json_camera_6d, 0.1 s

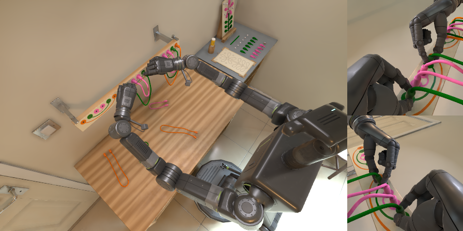R -132 -203 826, -89 17 43, -42 12 -90, 1, tips 17 35 124, 16 57 126, 7 45 63, -10 43 56, -22 42 51. L -206 -131 791, -25 -55 80, -42 80 42, 0, tips 12 -37 124, 20 -58 127, 7 -45 63, -10 -43 56, -22 -42 51. Base. Camera 1100, -2 -48 -88
{"right": {"position": [-0.132, -0.203, 0.826], "rotation": [0.207, 0.978, 0.039, -0.417, 0.124, -0.900], "gripper": 0.001, "thumb": [0.017, 0.035, 0.124], "index": [0.016, 0.057, 0.126], "middle": [0.007, 0.045, 0.063], "ring": [-0.010, 0.043, 0.056], "little": [-0.022, 0.042, 0.051]}, "left": {"position": [-0.206, -0.131, 0.791], "rotation": [0.871, 0.230, 0.434, -0.421, 0.805, 0.418], "gripper": 0.000, "thumb": [0.012, -0.037, 0.124], "index": [0.020, -0.058, 0.127], "middle": [0.007, -0.045, 0.063], "ring": [-0.010, -0.043, 0.056], "little": [-0.022, -0.042, 0.051]}, "base": [0.000, 0.000, 0.000]}

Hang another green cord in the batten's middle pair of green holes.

{"right": {"position": [-0.135, -0.206, 0.830], "rotation": [0.202, 0.979, 0.038, -0.421, 0.122, -0.899], "gripper": 0.000, "thumb": [0.016, 0.060, 0.113], "index": [0.021, 0.031, 0.114], "middle": [0.007, 0.044, 0.064], "ring": [-0.010, 0.043, 0.056], "little": [-0.021, 0.042, 0.051]}, "left": {"position": [-0.206, -0.132, 0.793], "rotation": [0.872, 0.232, 0.432, -0.421, 0.806, 0.417], "gripper": 0.000, "thumb": [0.017, -0.051, 0.119], "index": [0.019, -0.042, 0.120], "middle": [0.007, -0.046, 0.062], "ring": [-0.010, -0.043, 0.056], "little": [-0.021, -0.041, 0.051]}, "base": [0.000, 0.000, 0.000]}
